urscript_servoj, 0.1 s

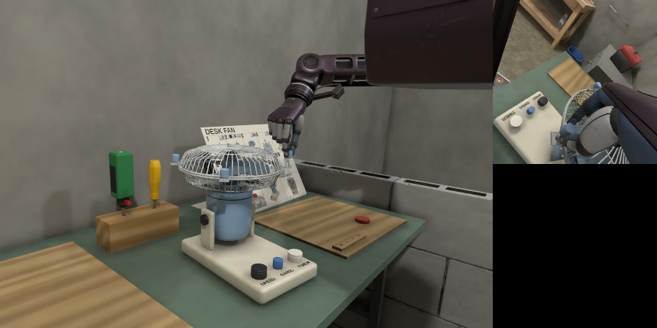R joints 67 49 -79 103 107 -68 -64, 415 -98 252, 0 0 -100, -33 94 0, 4, tips 14 27 104, 14 50 106, 6 38 52, -9 36 47, -18 35 43. Torso joints 785. Base. Camera -127 381 363, 81 -55 -20, -56 -83 4
servoj([1.1684, 0.8479, -1.3802, 1.7903, 1.8595, -1.1872, -1.1146])
rq_move(243)
set_thumb([0.014, 0.027, 0.104])
set_index([0.014, 0.050, 0.106])
set_middle([0.006, 0.038, 0.052])
set_ring([-0.009, 0.036, 0.047])
set_little([-0.018, 0.035, 0.043])
set_torso([0.785])
set_base([0.000, 0.000, 0.0000])

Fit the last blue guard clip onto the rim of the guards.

servoj([1.1651, 0.8407, -1.3801, 1.7740, 1.8596, -1.1885, -1.1250])
rq_move(255)
set_thumb([0.016, 0.041, 0.100])
set_index([0.016, 0.036, 0.101])
set_ring([-0.009, 0.035, 0.047])
set_base([0.000, 0.000, -0.0004])
